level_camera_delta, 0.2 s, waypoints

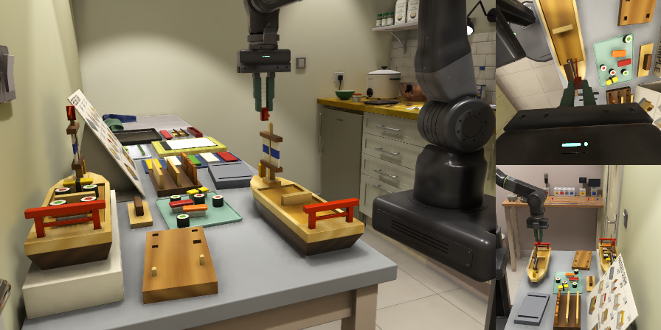R 34 92 893, 0 100 0, -98 0 -20, 14. Base. Camera 337, -1 25 97, 100 3 0

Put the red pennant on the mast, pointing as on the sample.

R516500527500485500486 B500500500
